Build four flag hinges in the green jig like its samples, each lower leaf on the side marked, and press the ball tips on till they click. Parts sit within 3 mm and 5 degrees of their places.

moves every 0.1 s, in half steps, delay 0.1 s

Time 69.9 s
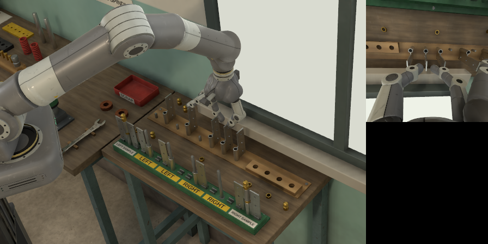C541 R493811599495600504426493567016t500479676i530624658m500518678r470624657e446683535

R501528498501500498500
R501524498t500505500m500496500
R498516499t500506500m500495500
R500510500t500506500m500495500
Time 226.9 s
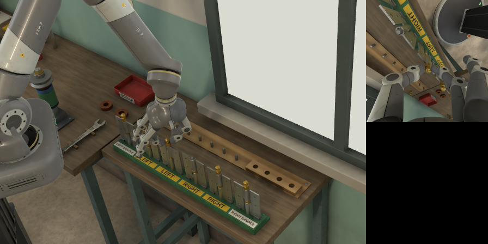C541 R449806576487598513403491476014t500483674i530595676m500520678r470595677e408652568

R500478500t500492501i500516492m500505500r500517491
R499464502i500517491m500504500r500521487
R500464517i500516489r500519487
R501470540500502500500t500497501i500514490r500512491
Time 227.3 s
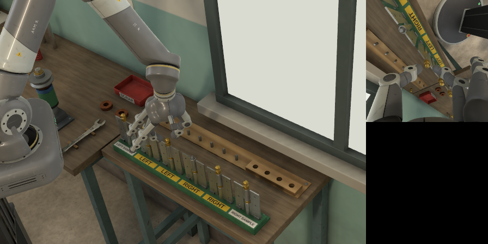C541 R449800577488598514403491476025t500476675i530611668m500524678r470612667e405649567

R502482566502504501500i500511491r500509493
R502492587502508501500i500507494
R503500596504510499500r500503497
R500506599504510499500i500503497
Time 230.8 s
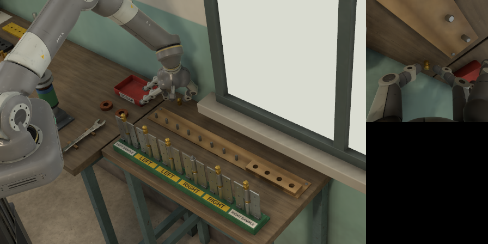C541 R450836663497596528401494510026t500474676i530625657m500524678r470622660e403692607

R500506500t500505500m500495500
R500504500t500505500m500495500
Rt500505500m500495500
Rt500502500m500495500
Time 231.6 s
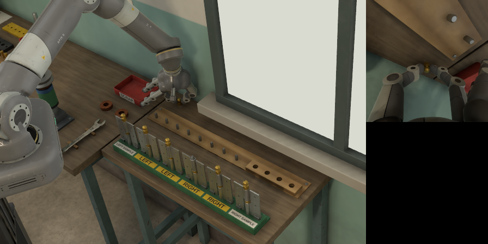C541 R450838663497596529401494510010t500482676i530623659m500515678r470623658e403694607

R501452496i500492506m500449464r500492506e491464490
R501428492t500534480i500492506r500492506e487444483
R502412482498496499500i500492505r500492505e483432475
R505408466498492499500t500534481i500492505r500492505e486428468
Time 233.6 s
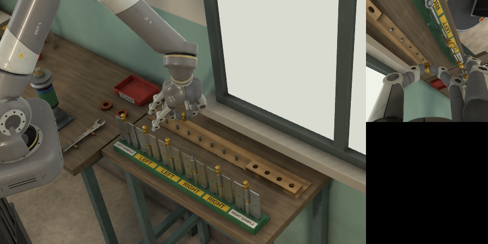C541 R463794587489596527402494482008t500484674i530595676m500515677r470596676e409650564

R514510405499492502500
R514514418
R512514434498498499500
R507516454
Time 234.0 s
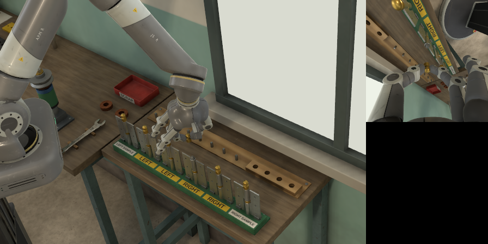C541 R466797566487595527403493476008t500484674i530595676m500515677r470596676e416652557

R503518473
R503518491500500500500
R503516499
R500510500
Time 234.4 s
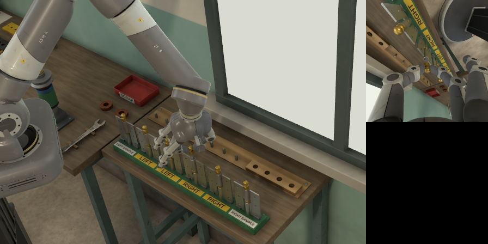C541 R467800559487596527403494475008t500484674i530595676m500515677r470596676e420654555

hold
hold
hold
hold
R500502500499500502500
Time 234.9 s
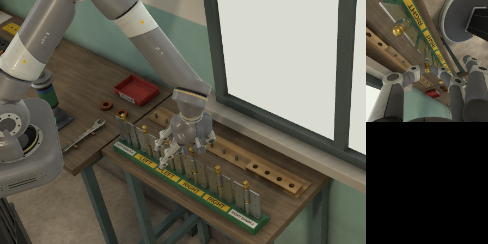C541 R467802559487596526403494476008t500484674i530595676m500515677r470596676e421655555

R500504500498500506500
R500506500500500506500
R502508501
R501510498
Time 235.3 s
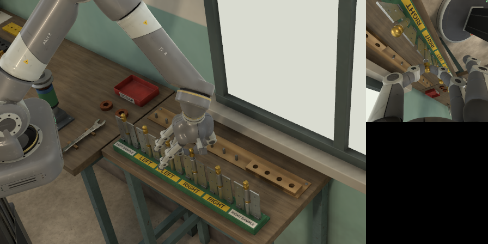C541 R467803559484595526404490476008t500484674i530595676m500515677r470596676e422656556

R501510498
R500510500
R499510502
R500500500
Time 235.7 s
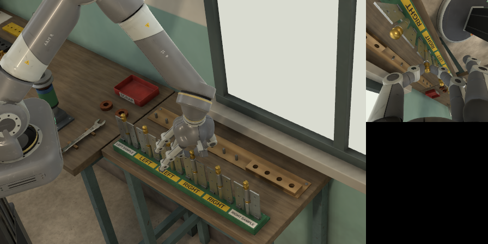C541 R467804559484595526404491475008t500484674i530595676m500515677r470596676e424658556

hold
hold
hold
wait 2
R500508500
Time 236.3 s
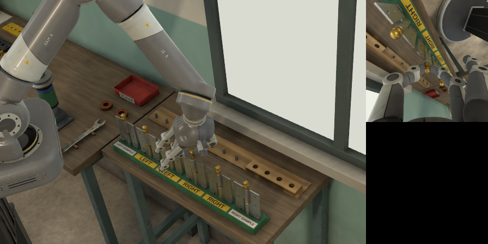C541 R467804559484595526404491476008t500484674i530595676m500515677r470596676e423658556

R498516499
R498520499
R497524501
R496526501
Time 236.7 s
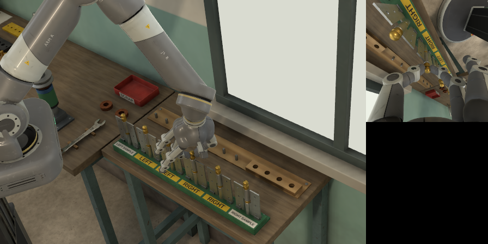C541 R467805559484595527403491475008t500484674i530595676m500515677r470596676e424658556

R497524501
R496522499
hold
hold
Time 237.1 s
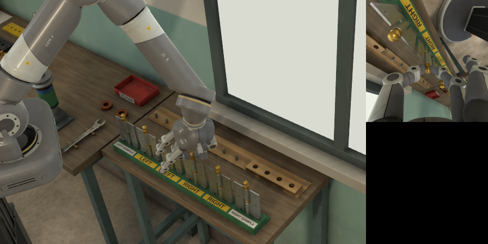C541 R467806559484595527403491475007t500485674i530595677m500515677r470596676e425659556

R499510502t500526487m500459476r500499500
R501498503t500509496m500484494
R501496503t500499500m500500501r500501500
R500496500t500498500m500501500r500501500
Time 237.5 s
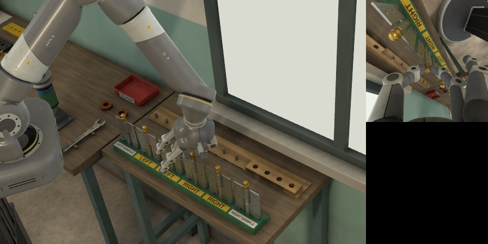C541 R467806559484595526404490475009t500483674i530595677m500516677r470595676e424659556

Rt500498500m500502500
R500494500t500501499m500498499
R500474500t500496499i500502499m500504499r500502499
R499452502498502499500t500484501i500516492m500515500r500515492
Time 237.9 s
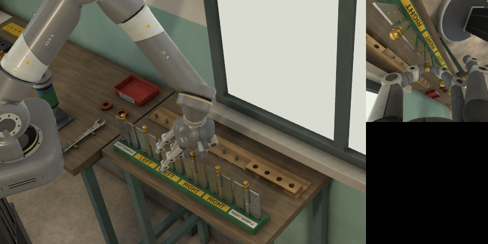C541 R467804559484595526404490476014t500481674i530595676m500518678r470596676e424658556

R498426506489506496500t500480501i500520488m500519500r500517490
R497408509479512495500t500485502i500520487m500513501r500514491
R497404520473516493500i500511491r500513489
R498412529471516492500i500510492r500515488
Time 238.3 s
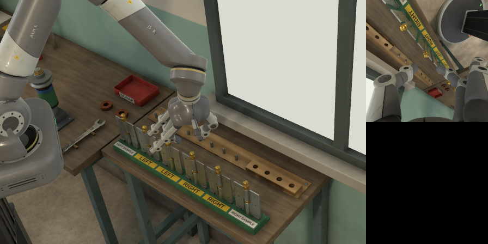C541 R467787560489598517402492483047t500464675i530614666m500535678r470610669e411648558

R500432538474514495500i500506495
R501456540480510497500r500508493
R504484531488506498500i500505496r500503497
R502504518
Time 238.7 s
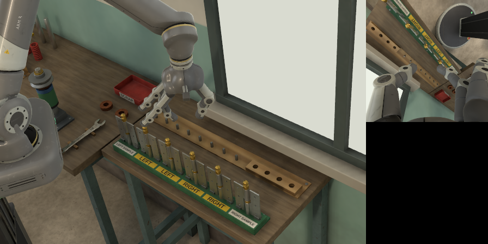C541 R467774568494600501400494494049t500463676i530618663m500535678r470623658e395643564

R500508506i500505496r500501499
Ri500503497r500501499
Ri500502498
Ri500503497
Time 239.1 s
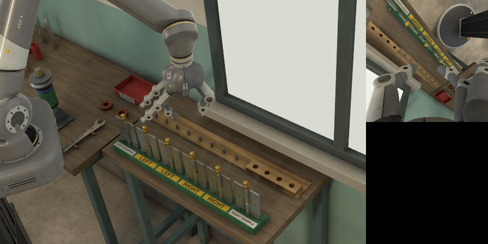C541 R467775569494600500400494494049t500463676i530622659m500535678r470624657e395643566

hold
hold
hold
hold
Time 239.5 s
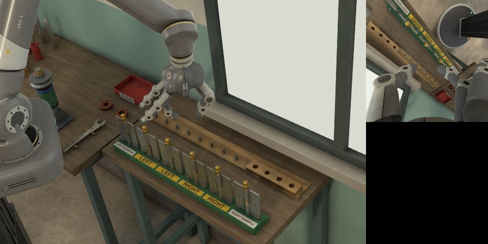C541 R467775569494600500400494494049t500463676i530622659m500535678r470625657e395643566

hold
hold
hold
hold
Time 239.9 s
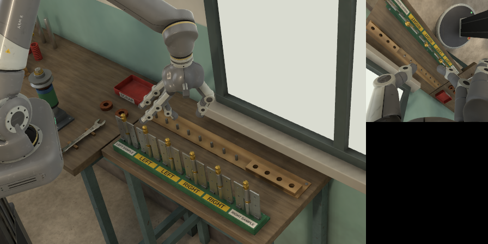C541 R467775569494600500400494494049t500463676i530622659m500535678r470625657e395643566

done
